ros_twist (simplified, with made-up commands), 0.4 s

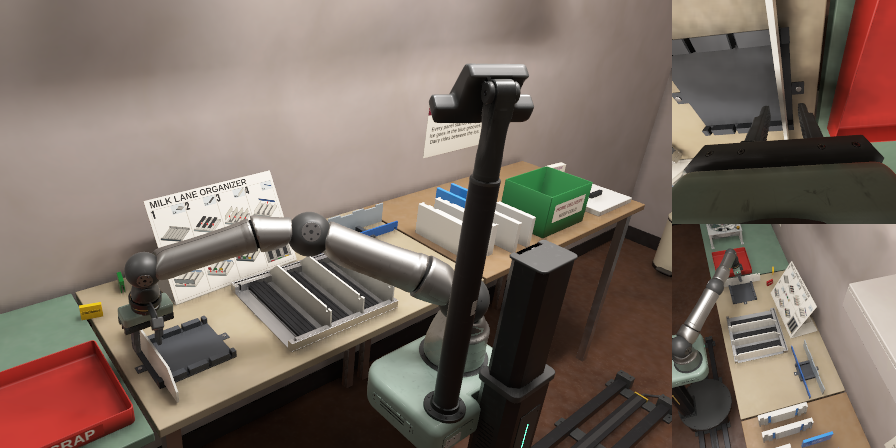R 470 587 65, 18 0 -98, 0 100 0, 40. Base. Camera -598 903 917, 70 -56 -45, -61 -79 5

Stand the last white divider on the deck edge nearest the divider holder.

twist: {linear: {x: 0.000, y: 0.000, z: -0.026}, angular: {x: 0.00, y: 0.00, z: 0.00}}
gripper: {position: 0.040}
cmd_vel: {linear: {x: 0.000, y: 0.000}, angular: {z: 0.000}}
